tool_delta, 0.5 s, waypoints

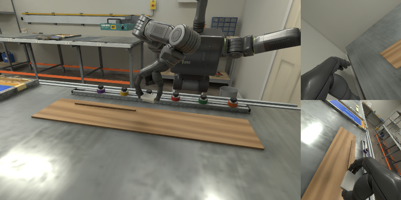R 0 246 565, 0 100 0, -90 0 43, 50, tips 15 13 124, 24 78 126, 7 78 125, -10 40 58, -21 40 52. L 564 4 580, -1 100 0, 20 0 98, 96, tips 15 12 123, 21 -106 124, 4 -106 125, -13 -107 122, -28 -104 102. Base. Camera 337, 1 42 91, 100 -2 0

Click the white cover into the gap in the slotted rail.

R481624497500499491485t500510499i500494500m500495499r500503498l500501499 L501500500500500500500 B500500500
